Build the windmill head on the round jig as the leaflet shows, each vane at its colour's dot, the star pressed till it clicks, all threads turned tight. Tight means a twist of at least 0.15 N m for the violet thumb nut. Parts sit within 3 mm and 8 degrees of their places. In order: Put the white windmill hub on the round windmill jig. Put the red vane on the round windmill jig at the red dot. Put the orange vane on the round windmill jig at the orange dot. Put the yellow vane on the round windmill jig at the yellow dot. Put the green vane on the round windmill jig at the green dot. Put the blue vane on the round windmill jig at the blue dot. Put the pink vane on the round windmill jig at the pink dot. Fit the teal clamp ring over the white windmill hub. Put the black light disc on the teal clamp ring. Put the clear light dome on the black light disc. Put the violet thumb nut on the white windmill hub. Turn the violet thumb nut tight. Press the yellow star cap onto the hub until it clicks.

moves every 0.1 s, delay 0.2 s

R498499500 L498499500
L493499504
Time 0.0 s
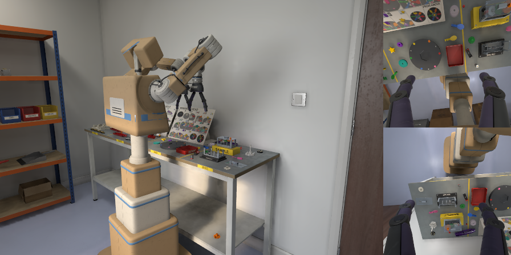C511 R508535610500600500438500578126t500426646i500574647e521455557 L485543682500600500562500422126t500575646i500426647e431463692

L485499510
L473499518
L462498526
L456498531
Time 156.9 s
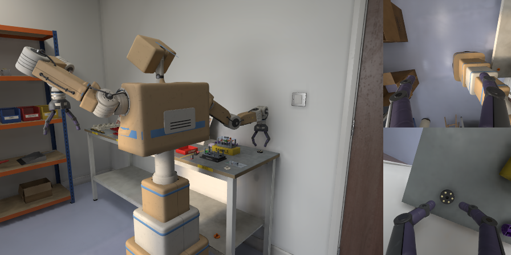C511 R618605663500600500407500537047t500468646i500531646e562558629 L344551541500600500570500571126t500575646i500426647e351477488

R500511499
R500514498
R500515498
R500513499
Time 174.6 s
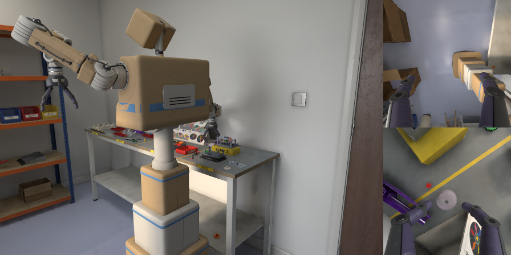C511 R538610708500600500401500484059t500462646i500538646e529541646 L344524541500600500570500571126t500575646i500426647e352449488

R500506499
R501502499
hold
hold
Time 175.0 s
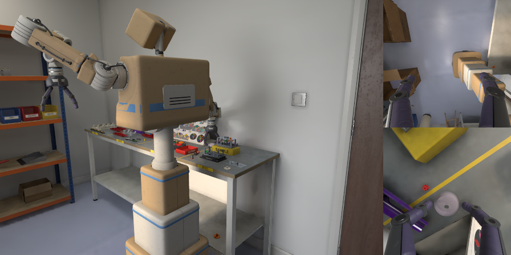C511 R538615708500600500401500484059t500462646i500538646e530540646 L344524541500600500570500571126t500575646i500426647e352449488

Rt500505500i500495500
hold
Rt500505500i500495500
Rt500506500i500495500
Rt500506500i500495500
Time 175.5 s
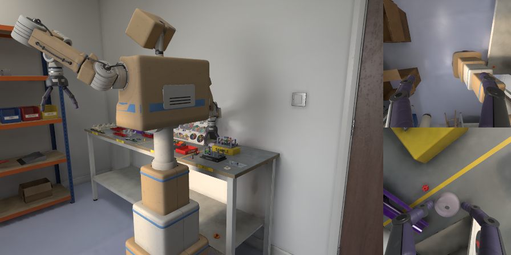C511 R538615708500600500401500484053t500465646i500535647e531540646 L344524541500600500570500571126t500575646i500426647e352449488

Rt500501500i500499500
Rt500503499i500493499
Rt500506498i500489498
Rt500507498
Rt500508498i500489498
hold
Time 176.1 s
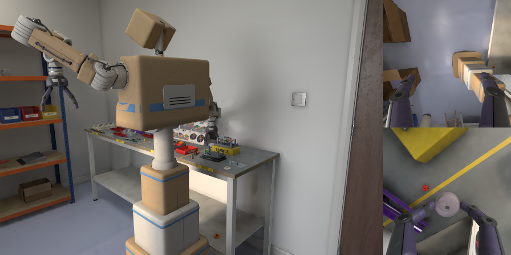C511 R538615708500600500401500484047t500469646i500532647e531541646 L344524541500600500570500571126t500575646i500426647e352449488

hold
R500496498
R500491498
R499482499
R499472499501500500500
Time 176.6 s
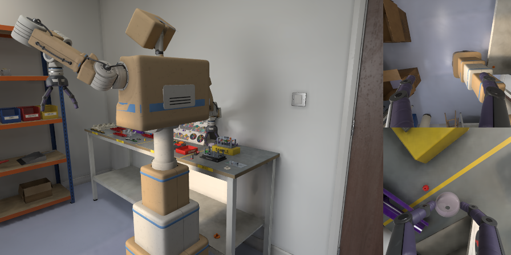C511 R538615708501600500401501484047t500469646i500532647e531541646 L344524541500600500570500571126t500575646i500426647e352449488

R499461498506500499500
R499452497512500498500
R499449497512501498500
R497450497509501498500
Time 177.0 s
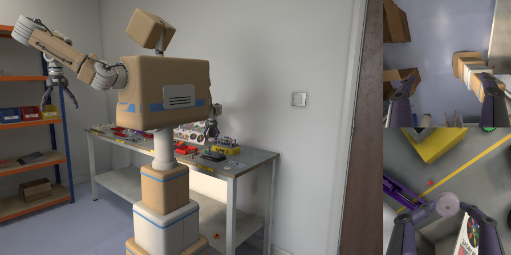C511 R538602709502600506401503484047t500469646i500532647e527543644 L344524541500600500570500571126t500575646i500426647e352449488

R488458497506500499500
R477469497506500499500
R463484498504501501500
R453496499501501502500
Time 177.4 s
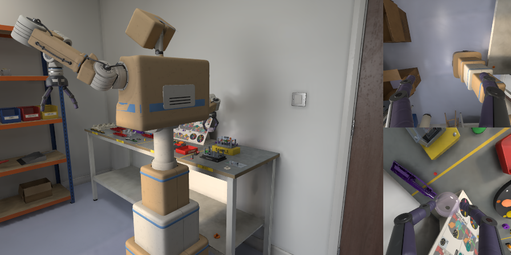C511 R535584708504598520401507486047t500469646i500532647e512546644 L344524541500600500570500571126t500575646i500426647e352449488

R446504499498500503500
R444507499496500504500
R444508499494501504500
R444508499493501503500
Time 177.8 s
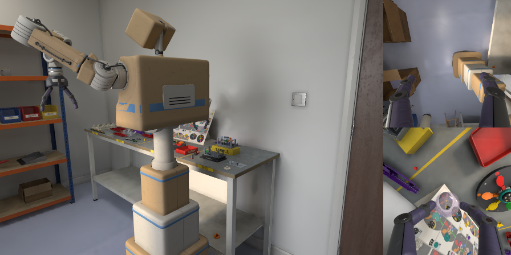C511 R515583708502598521401505487047t500469646i500532647e500547642 L344524541500600500570500571126t500575646i500426647e352449488

R443508499493501502500
R442508499493501502500
R443508500493501501500
R444508500493501500500
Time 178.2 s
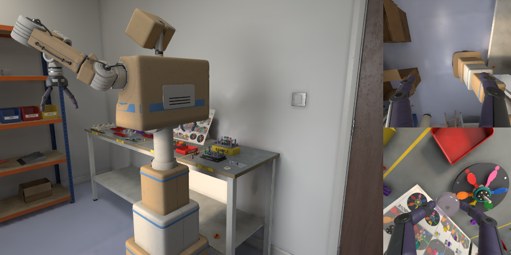C511 R494587709499599512401501488047t500469646i500532647e496546642 L344524541500600500570500571126t500575646i500426647e352449488

R452508499494501500500
R462507499495501500500
R475505499
R487503499
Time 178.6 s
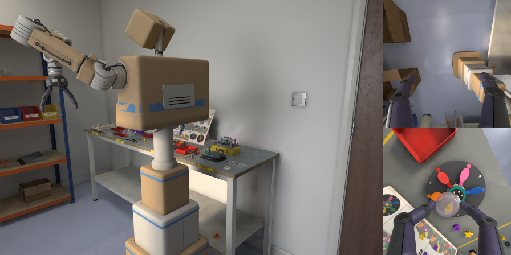C511 R469592709501600501401501490047t500469646i500532647e493539648 L344524541500600500570500571126t500575646i500426647e352449488

R495501499
hold
hold
hold
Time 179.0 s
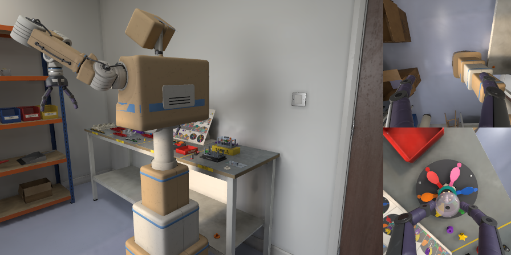C511 R464593709501600500400501490047t500469646i500532647e491536651 L344524541500600500570500571126t500575646i500426647e352449488

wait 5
R501499499
R501500499
R502500499
R502501499
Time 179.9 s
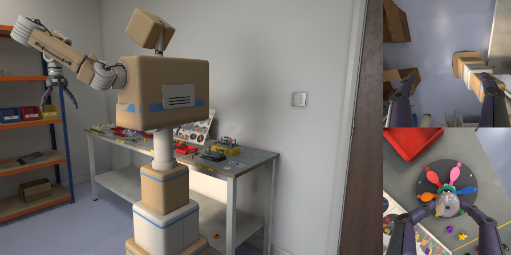C511 R464594709500600500400500490047t500469646i500532647e492536651 L344524541500600500570500571126t500575646i500426647e352449488

R502502499
R501504499
R501504498
R501504498
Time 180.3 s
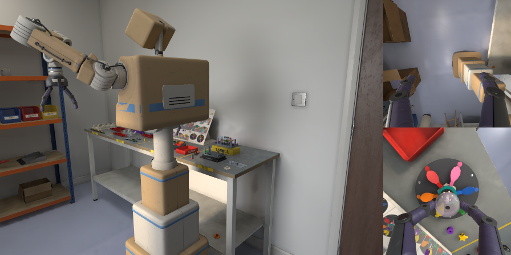C511 R464595709500600500400500490047t500469646i500532647e492536651 L344524541500600500570500571126t500575646i500426647e352449488

R501504498
R501505499
R501505499
R501504499
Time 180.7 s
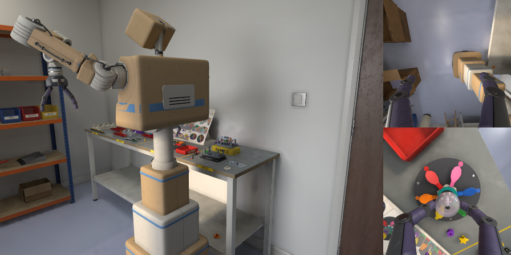C511 R464597709500600500400500490047t500469646i500532647e493536651 L344524541500600500570500571126t500575646i500426647e352449488

R501504498
R501504498
R501504498
R501504499
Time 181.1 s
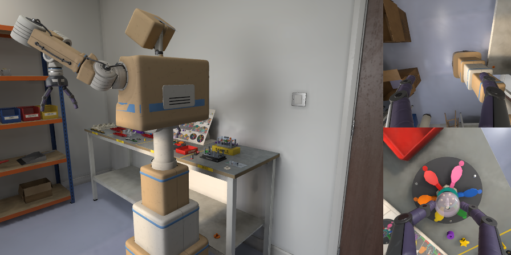C511 R464600709500600500400500490047t500469646i500532647e493536651 L344524541500600500570500571126t500575646i500426647e352449488

R501504499
R501503499
R501504499
R500504499
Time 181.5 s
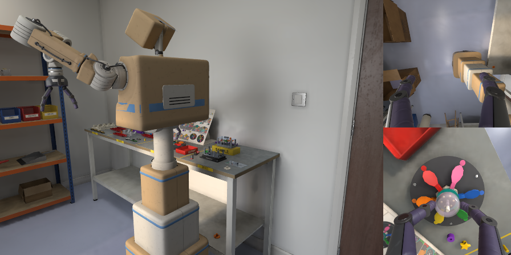C511 R464602709500600500400500490047t500469646i500532647e494536651 L344524541500600500570500571126t500575646i500426647e352449488

R500504498
R501503498
R501503498
R501502499t500507499i500488497
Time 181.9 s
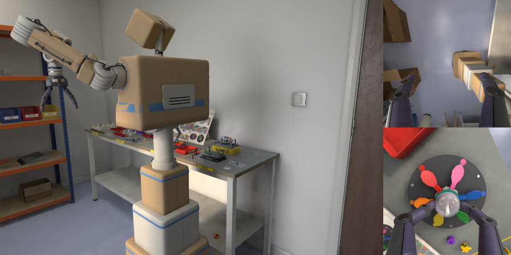C511 R464605709500600500400500490047t500469646i500532647e494536652 L344524541500600500570500571126t500575646i500426647e352449488

R501501499
R501500499
hold
R501499498
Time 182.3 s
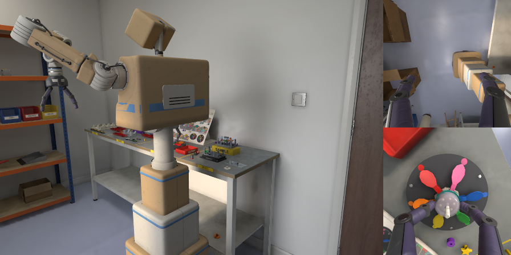C511 R464606709500600500400500490046t500469646i500531646e495536652 L344524541500600500570500571126t500575646i500426647e352449488

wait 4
Rt500504499i500495499
Rt500501500i500500501
Rt500498500i500502500
Rt500496500i500504500
Rt500496500
Rt500497500i500503500
Rt500498500i500501500
Ri500501500
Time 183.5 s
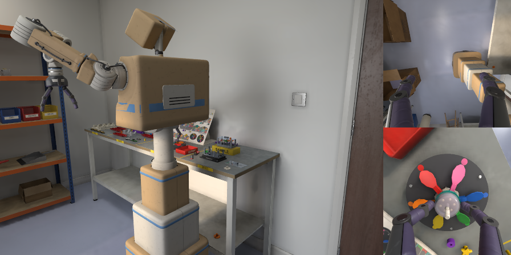C511 R464607709500600500400500490054t500465646i500535646e495536652 L344524541500600500570500571126t500575646i500426647e352449488

R501497499
R501495499
R501488499
R500479498
R500471498t500510500i500490500
R501467498t500504499i500495499
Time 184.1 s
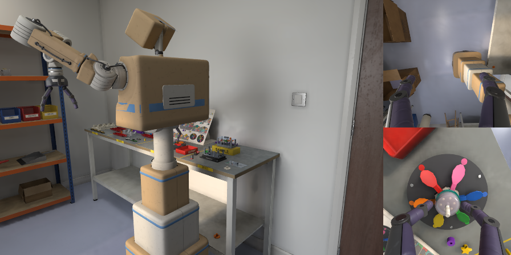C511 R464606709500600500400500490057t500463646i500536646e494536652 L344524541500600500570500571126t500575646i500426647e352449488

R501470498t500504500i500496500
R501477498t500504500i500495500
R501486499
R500493499t500504500
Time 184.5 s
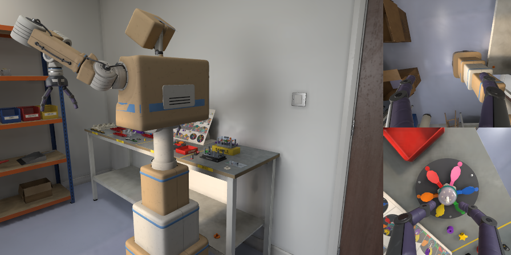C511 R464593709500600500400500490046t500468646i500531646e492536650 L344524541500600500570500571126t500575646i500426647e352449488

Rt500504499i500495499
R501498498t500501500i500500501
Ri500500501
Ri500501501
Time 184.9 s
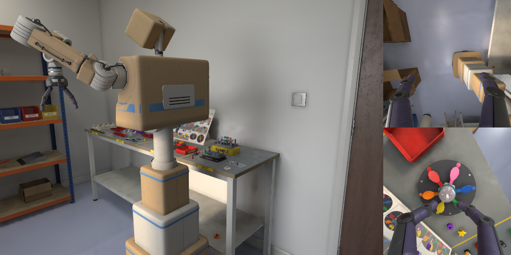C511 R464590709500600500400500490035t500474646i500525646e490536651 L344524541500600500570500571126t500575646i500426647e352449488

hold
B502501499
B504502498
B506503497
B509504495
